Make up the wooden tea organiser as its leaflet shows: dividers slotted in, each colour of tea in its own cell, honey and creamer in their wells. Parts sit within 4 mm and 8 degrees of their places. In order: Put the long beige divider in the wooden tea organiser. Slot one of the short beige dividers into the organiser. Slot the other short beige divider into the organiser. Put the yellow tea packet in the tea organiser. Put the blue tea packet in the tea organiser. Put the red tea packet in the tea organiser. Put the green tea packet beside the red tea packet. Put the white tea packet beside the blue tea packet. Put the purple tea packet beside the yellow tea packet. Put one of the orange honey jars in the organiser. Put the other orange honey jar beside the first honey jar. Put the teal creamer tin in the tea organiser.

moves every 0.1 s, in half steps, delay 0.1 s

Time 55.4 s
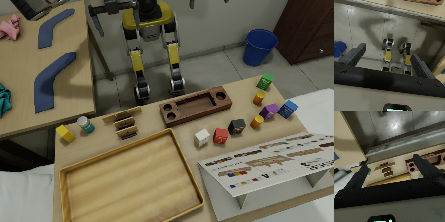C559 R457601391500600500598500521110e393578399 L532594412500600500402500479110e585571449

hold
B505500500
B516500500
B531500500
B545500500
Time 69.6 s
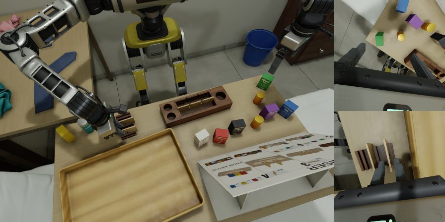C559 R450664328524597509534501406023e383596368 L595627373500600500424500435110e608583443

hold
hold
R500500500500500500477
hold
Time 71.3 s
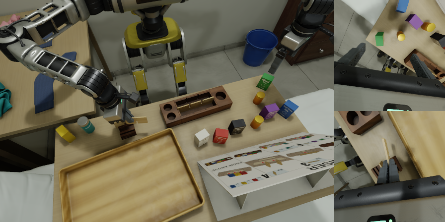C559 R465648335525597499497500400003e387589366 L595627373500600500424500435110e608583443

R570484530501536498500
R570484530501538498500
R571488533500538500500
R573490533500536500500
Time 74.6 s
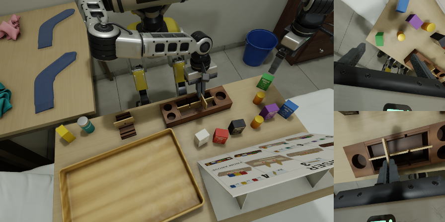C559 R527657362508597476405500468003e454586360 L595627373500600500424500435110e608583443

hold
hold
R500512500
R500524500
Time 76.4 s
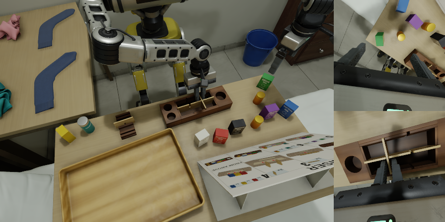C559 R527663362508597476405500469013e455590360 L595627373500600500424500435110e608583443

R492460498500490500500
R481464494500478500500
R464472489500468500500
R451478483500462500500
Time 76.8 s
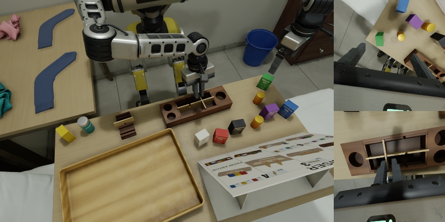C559 R523655361511597477410500456013e448585358 L595627373500600500424500435110e608583443

R440482479500460500503
R432486477500462500500
R427490477500462500504
R424492476500462500500e408490499
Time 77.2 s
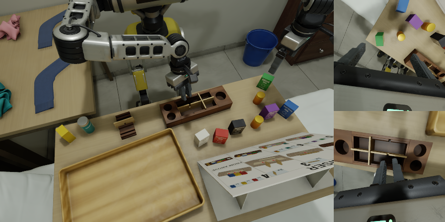C559 R509652357518596481427500432017e430583355 L595627373500600500424500435110e608583443

R422494474502460501500e408492505
R422494474502460501500
R420496475499462502503
R420498475499462502500
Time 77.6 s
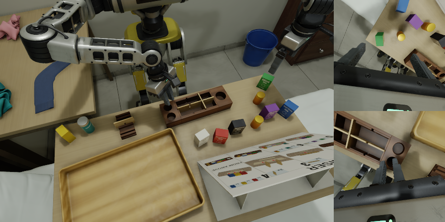C559 R492651351523597487449500414020e409582357 L595627373500600500424500435110e608583443

R420500475500460500500
R418500474500460500500
R418500474500460500500
R422502476499460502500
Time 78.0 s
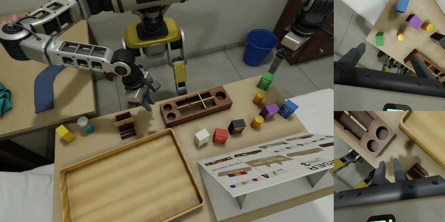C559 R474651346526596494476500403020e391585364 L595627373500600500424500435110e608583443

R422504476499460502500
R424506476500462500500e449504534
R427508477500462500500
R431508479499460502500
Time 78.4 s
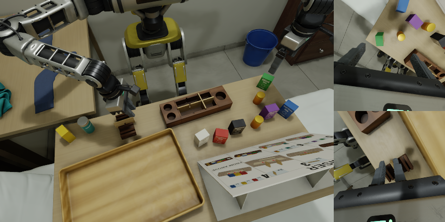C559 R458652341526596501505500400020e380586371 L595627373500600500424500435110e608584443

R440510483499462502500
R454512486500466500500
R469512490500472500500
R485510495500482500500
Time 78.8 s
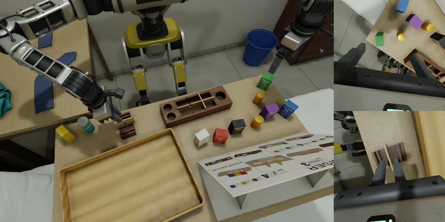C559 R448654338525596508530500404020e376589374 L595627373500600500424500435110e608584443

R494506500500490500500
hold
hold
hold
R500518500
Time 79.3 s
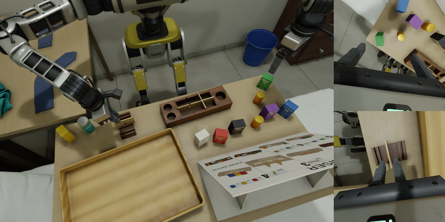C559 R447655338525596509534500406020e376589374 L595627373500600500424500435110e608584443

R500534500
R500542500
R500538500
R500528500
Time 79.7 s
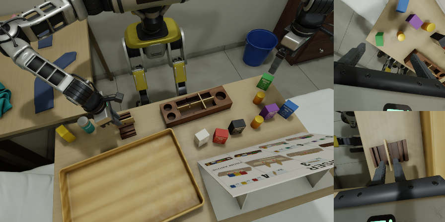C559 R447662338525596509534500406020e376592374 L595627373500600500424500435110e608584443

R500514500
hold
hold
R500500500499500502480
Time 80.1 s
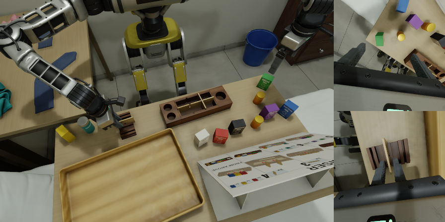C559 R447664338525596509534500406020e377593373 L595627373500600500424500435110e608584443

hold
hold
hold
hold
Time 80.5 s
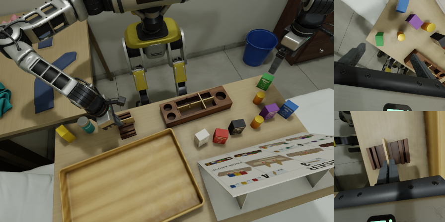C559 R447664338524597508534500406003e377593373 L595627373500600500424500435110e608584443

hold
R500480500
R502460501500504500500
R512450502501516498500
R524450505501526498500e499476502
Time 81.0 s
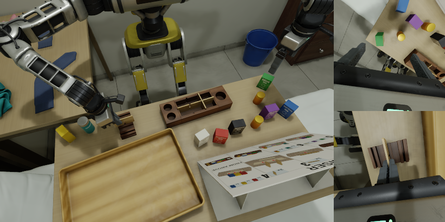C559 R447659338524597508531500405003e376591374 L595627373500600500424500435110e608584443

R537458509500532500500e509474492 Le499494502
R546464514502536501500
R553472517502536501500
R558476516500536500500
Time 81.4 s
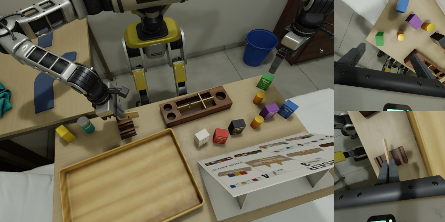C559 R456650340526597502507500400003e379586372 L595627373500600500424500435110e608583443

R562480517500536500500
R561484519500538500500
R563486520500538500500
R563488520499536497500
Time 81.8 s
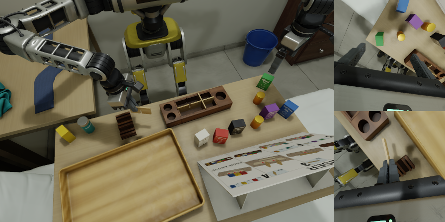C559 R469646344525597495480500402003e388583366 L595627373500600500424500435110e608583443

R565490520499536497500e556480474
R565492520500536500500e563476473
R565494520500538500500e568478475
R563496520500538500500
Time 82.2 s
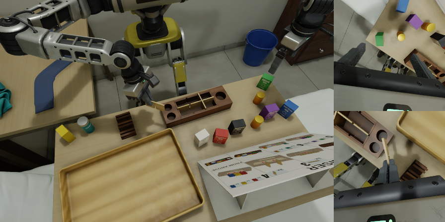C559 R483644348523597488455500411003e401578360 L595627373500600500424500435110e608583443

R563498520500536500500
R563498520500536500500
R561500519501538498500
R559500518501538498500
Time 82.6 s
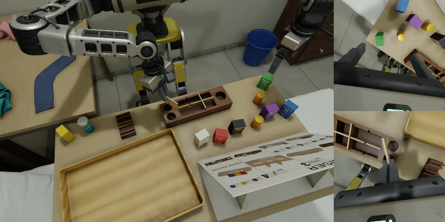C559 R496644352519597482432500426003e417576357 L595627373500600500424500435110e608583443

R559504518500536500500
R555506517500536500500
R551508518500536500500
R543510516500536500500
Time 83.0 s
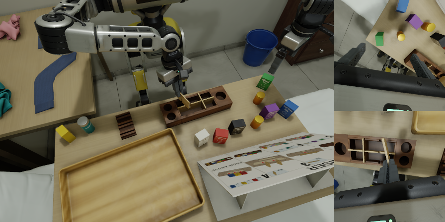C559 R508645356513597478415500448003e433576357 L595627373500600500424500435110e608583443

R534512511500532500500
R521516507498528499500
R510522503499516497500e520502504
R502526501500506500500
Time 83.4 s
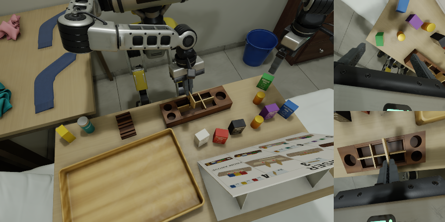C559 R515648359508597475405500468003e442577358 L595627373500600500424500435110e608583443

R500516500
R500506500
hold
hold
hold
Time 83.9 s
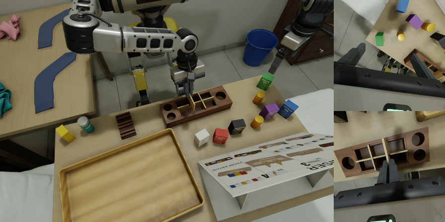C559 R515651358508597475405500469003e443578358 L595627373500600500424500435110e608583443

hold
R500508500
R500518500
R500522500
R500520500
R500518500
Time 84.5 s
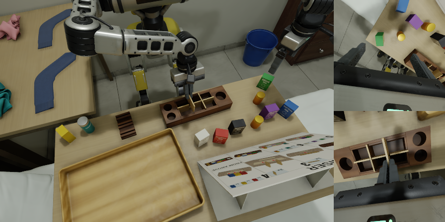C559 R515654358508597475405500469003e443580358 L595627373500600500424500435110e608583443

R500514500
R500508500
hold
hold
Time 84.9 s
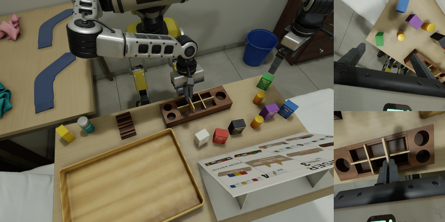C559 R515657358508597475405500469003e444581357 L595627373500600500424500435110e608583443

hold
R500512500
R500524500
R500530500
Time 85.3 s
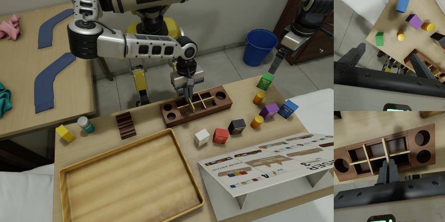C559 R515659358508597475405500469003e444582357 L595627373500600500424500435110e608583443

R500526500
R500518500
R500512500
hold
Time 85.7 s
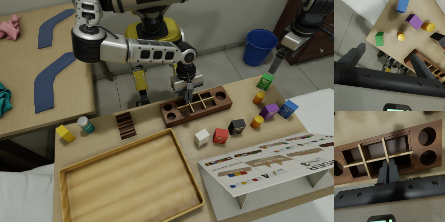C559 R515663358508597475405500469003e445585357 L595627373500600500424500435110e608583443

hold
R500504500501500498515
R500502500501500498510
R500500500500500500500
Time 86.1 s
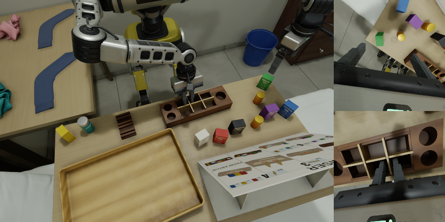C559 R515664358508597476405500469013e444585357 L595627373500600500424500435110e608583443

hold
R500488500
R500470500
R483456495500496500500
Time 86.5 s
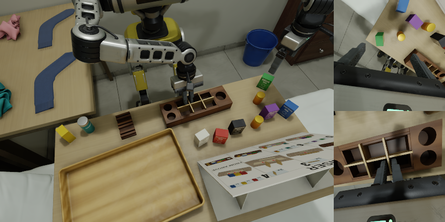C559 R515661358508597476405500469013e444584357 L595627373500600500424500435110e608583443

R454450488500490500500
R425456479500488500504
R409468476500486500500
R401478473500486500505
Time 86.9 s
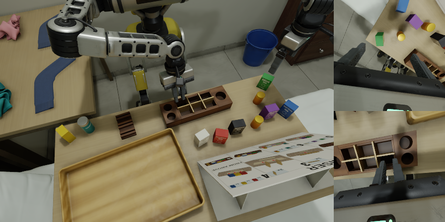C559 R501652355511596476408500461017e427578356 L595627373500600500424500435110e608583443

R398484472500488500500e387484513
R395486474501490503506e388486522
R397490474501490503500e392496529
R398492472500488500506e391502539
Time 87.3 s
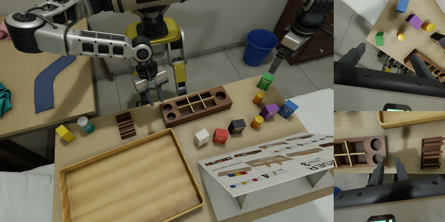C559 R479649349512597477412500453028e403575360 L595627373500600500424500435110e608583443

R396494472500488500500
R396494472500490500505
R396496472499490502500
R396496472499490502506
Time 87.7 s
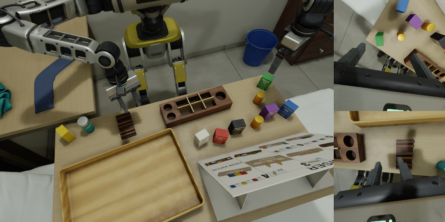C559 R456647343515596478416500446039e380578372 L595627373500600500424500435110e608583443

R397498474501490503500
R398500472502488501503
R396500472500488500500
R396502472499488502500
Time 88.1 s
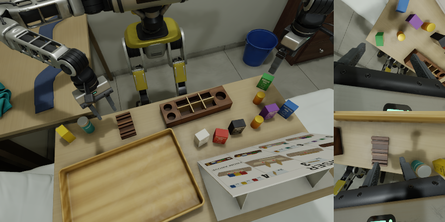C559 R434647337516597480421501439048e365584387 L595627373500600500424500435110e608583443

R396502472499488502500
R396504472500488500500
R397506474500488500500
R403508474499488502500
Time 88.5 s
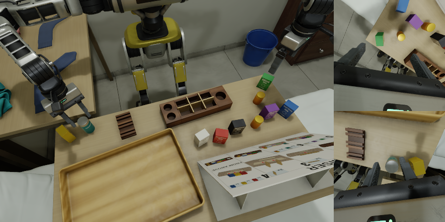C559 R412648331518597481426501432048e358589399 L595627373500600500424500435110e608583443

R413510477499488502500
R432512483500490500500
R455514488500490500500
R477510493
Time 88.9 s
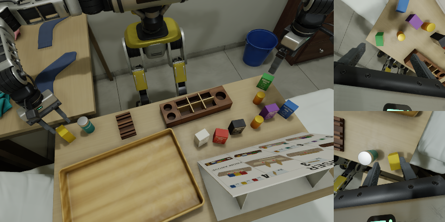C559 R397650327520597483432501427048e357591402 L595627373500600500424500435110e608583443

R490506497
hold
hold
hold
R503516499
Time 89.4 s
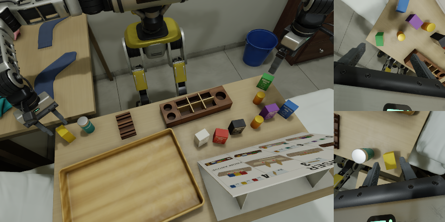C559 R395651327519597483433500426048e357591402 L595627373500600500424500435110e608583443

R503532499
R500542500
R500542500e504498495
R500530500e504498495
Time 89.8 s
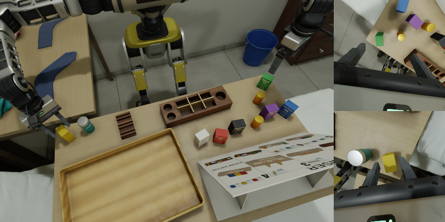C559 R396658327519597483433500426048e357591401 L595627373500600500424500435110e608583443

R500514500e503498499
R500504500e502500501
Re502500501
hold
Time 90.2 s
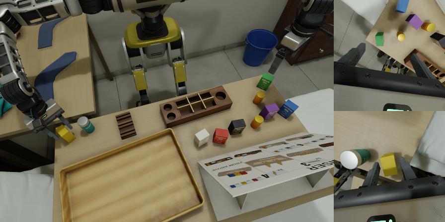C559 R396661327519597483433500426048e357591401 L595627373500600500424500435110e608583443

R500500500500498500460
R500500500500498500460
R500500500500500500460
R500500500500500500490
